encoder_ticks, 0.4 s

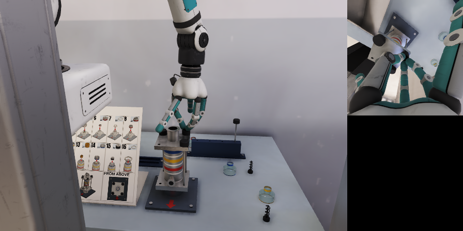R joints 35 35 119 1 30 73, 415 -243 224, -5 5 -100, -33 -94 -3, 5, tips 0 -12 148, 113 -36 129, 6 7 146, -8 6 146, -113 -37 129. Torso joints 937. Base. Camera -326 -287 520, 94 11 -34, 11 -99 -1
2444,2446,3400,2064,2392,2882,5,0,-12,148,113,-36,129,6,7,146,-8,6,146,-113,-37,129,937,0,0,2048

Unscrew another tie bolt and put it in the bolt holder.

2444,2458,3399,2068,2385,2300,4,0,-8,145,113,-36,129,6,10,148,-3,10,147,-113,-37,129,936,0,0,2048
